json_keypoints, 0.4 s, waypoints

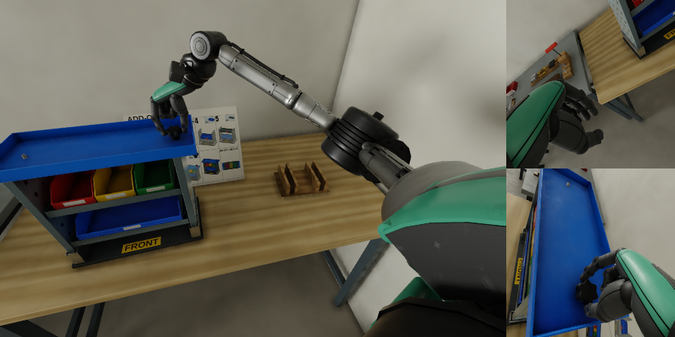R 603 -160 356, 2 4 -100, 75 66 4, 15, tips 2 25 125, 28 66 126, 6 45 69, -10 42 62, -22 41 56. L 405 435 301, -3 1 -100, -98 22 4, 22, tips 15 -28 125, 22 -65 125, 4 -65 125, -13 -65 121, -28 -67 109. Base. Head -34 38. Camera 84 -48 634, 64 -44 -63, -56 -83 1
{"right": {"points": [600.8, -164.7, 475.5, 589.7, -171.5, 354.9, 616.2, -147.9, 356.4], "thumb": [1.9, 24.8, 124.7], "index": [28.5, 65.8, 125.9], "middle": [6.5, 44.7, 68.8], "ring": [-9.6, 41.9, 61.5], "little": [-21.7, 40.6, 56.2]}, "left": {"points": [408.6, 432.8, 420.8, 384.2, 439.1, 301.7, 424.9, 430.0, 300.2], "thumb": [15.4, -28.2, 124.6], "index": [21.5, -64.9, 125.5], "middle": [4.3, -64.9, 125.2], "ring": [-12.8, -65.0, 121.4], "little": [-27.7, -67.4, 109.1]}, "base": [0.0, 0.0, 0.000], "head": [-0.589, 0.662]}

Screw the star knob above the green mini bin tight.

{"right": {"points": [600.8, -164.1, 476.3, 593.5, -167.9, 355.9, 611.9, -151.5, 356.9], "thumb": [18.7, 39.6, 120.7], "index": [16.7, 53.2, 121.8], "middle": [6.5, 44.7, 68.9], "little": [-21.5, 40.6, 56.3]}, "left": {"points": [408.8, 433.0, 420.7, 384.2, 438.8, 301.6, 424.3, 429.7, 300.0], "middle": [4.4, -63.7, 125.4], "little": [-27.6, -66.8, 109.1]}, "base": [-0.1, 0.2, 0.000]}
